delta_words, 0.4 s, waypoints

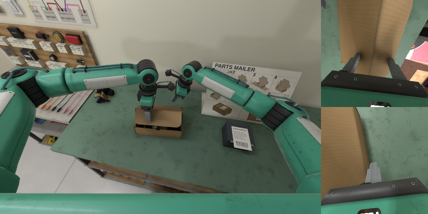R 73 561 522, -32 95 4, 11 0 99, 0. L -48 499 385, -1 100 -7, -11 -7 -99, 75. Base. Head 0 50. Camera 669, 0 77 64, 100 0 0

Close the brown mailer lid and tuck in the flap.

R left 77 down 35 away 1 tipright 1 L left 1 down 1 tipaway 0 close 1 B500500500
